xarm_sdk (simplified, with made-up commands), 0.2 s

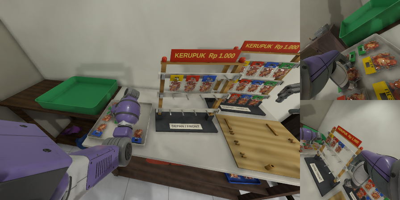R 615 -242 1043, 23 36 -91, 48 77 42, 30, tips 15 24 124, 21 69 125, 3 69 125, -12 70 121. L 474 446 742, 0 1 -100, 52 -85 0, 49, tips 15 -15 124, 24 -79 125, 7 -79 125, -10 -40 62. Base. Head 29 40. Camera 175 42 1271, 67 37 -64, 49 -87 0
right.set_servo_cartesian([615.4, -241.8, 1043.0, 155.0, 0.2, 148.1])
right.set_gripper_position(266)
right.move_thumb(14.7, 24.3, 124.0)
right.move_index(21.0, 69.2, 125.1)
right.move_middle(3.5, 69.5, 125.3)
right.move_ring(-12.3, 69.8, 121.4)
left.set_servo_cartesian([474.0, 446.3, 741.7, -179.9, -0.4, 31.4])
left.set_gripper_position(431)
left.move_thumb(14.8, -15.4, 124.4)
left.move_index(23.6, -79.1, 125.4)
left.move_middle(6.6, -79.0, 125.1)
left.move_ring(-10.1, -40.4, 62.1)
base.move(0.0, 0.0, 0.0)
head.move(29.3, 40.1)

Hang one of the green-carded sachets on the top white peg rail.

right.set_servo_cartesian([615.6, -242.0, 1042.8, 155.0, 0.2, 148.1])
right.move_thumb(14.6, 23.5, 124.0)
right.move_index(21.0, 69.9, 125.6)
right.move_middle(3.5, 69.6, 125.3)
right.move_ring(-12.8, 69.7, 122.0)
left.set_servo_cartesian([474.0, 446.3, 748.2, -179.9, -0.4, 31.6])
left.set_gripper_position(295)
left.move_thumb(14.9, -19.5, 124.1)
left.move_index(23.0, -76.6, 125.4)
left.move_middle(6.6, -76.9, 124.5)
left.move_ring(-10.1, -40.8, 61.2)
base.move(0.0, -0.1, 0.0)
head.move(29.3, 40.0)
